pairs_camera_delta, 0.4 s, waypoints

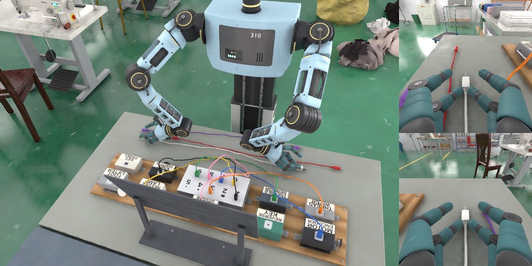R -252 4 1515, -83 13 54, 32 -69 65, 43, tips 18 -29 131, 19 30 132, -19 12 131, -19 -13 131. L 404 126 1326, 90 44 6, -29 69 -66, 44, tips 19 30 131, 19 -30 131, -19 -12 131, -19 12 131. Base. Camera 1085, -7 -71 -70

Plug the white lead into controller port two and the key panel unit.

R: position x=-1 y=+5 z=+6 rotation rx=+0.0 ry=+0.0 rz=-0.1 grip=-1 index index_x=+0 index_y=+0 index_z=+0 middle middle_x=+0 middle_y=+0 middle_z=+0 ring ring_x=+0 ring_y=+0 ring_z=+0 | L: position x=+2 y=+6 z=+6 rotation rx=-0.1 ry=-0.1 rz=+0.1 grip=-1 index index_x=+0 index_y=+0 index_z=+0 middle middle_x=+0 middle_y=+0 middle_z=+0 ring ring_x=+0 ring_y=+1 ring_z=+0 | base forward=+0 left=+0 turn_left=+0.0
